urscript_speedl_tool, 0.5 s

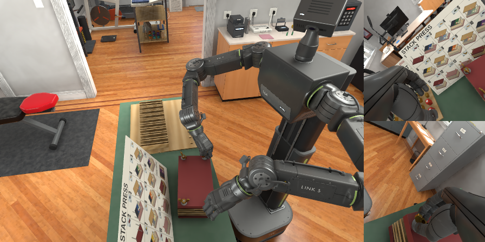R 93 789 637, 0 100 0, 64 0 -77, 6, tips 12 29 104, 20 44 104, 5 51 105, -8 36 47, -18 35 43. L 97 655 321, 0 100 0, 98 0 19, 34, tips 12 -16 104, 17 -62 106, 4 -62 105, -11 -63 102, -23 -65 92. Base. Camera 922, -1 68 74, 100 2 0

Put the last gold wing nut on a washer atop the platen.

speedl(in_tool([0.001, 0.000, 0.010, 0.00, 0.00, 0.00]), a=5) # right
rq_move(237) # right
set_thumb([-0.002, -0.019, 0.005]) # right
set_index([0.002, 0.007, 0.003]) # right
set_middle([0.001, 0.010, 0.004]) # right
set_ring([0.000, 0.000, 0.000]) # right
set_little([0.000, 0.000, 0.000]) # right
speedl(in_tool([0.000, 0.000, 0.000, 0.00, 0.00, 0.00]), a=5) # left
rq_move(147) # left
set_thumb([0.000, 0.000, 0.000]) # left
set_index([0.000, 0.000, 0.000]) # left
set_middle([0.000, 0.000, 0.000]) # left
set_ring([0.000, 0.000, 0.000]) # left
set_little([0.000, 0.000, 0.000]) # left
set_base([0.000, 0.000, 0.000])
